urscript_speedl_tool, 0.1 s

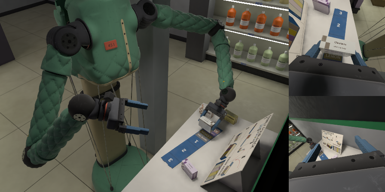R -19 556 589, 96 29 3, 2 2 -100, 110. L 325 988 985, -59 66 -47, -62 0 79, 86. Base. Camera 1937, -2 62 79, 100 4 0

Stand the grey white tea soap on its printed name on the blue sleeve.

speedl(in_tool([0.000, 0.000, 0.000, 0.00, 0.00, 0.00]), a=5) # right
rq_move(0) # right
speedl(in_tool([-0.054, 0.001, 0.086, 0.00, 0.00, 0.00]), a=5) # left
rq_move(79) # left
set_base([0.000, 0.000, 0.00])
